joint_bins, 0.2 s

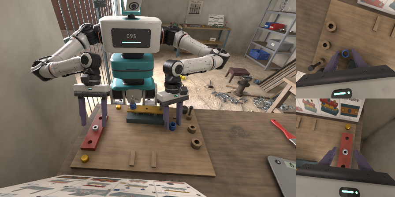R joints 61 38 -61 117 -132 101 71, 501 -163 951, 43 -4 -90, -12 -99 -1, 76. L joints 77 40 -80 105 -113 93 83, 504 184 925, 23 8 -97, 34 -94 0, 52. Torso joints 385. Base. Camera 920 21 1390, -80 8 -60, 8 100 3

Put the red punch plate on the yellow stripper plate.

128 128 128 128 128 128 128 151 126 128 127 127 126 126 128 103 128 128 128 128
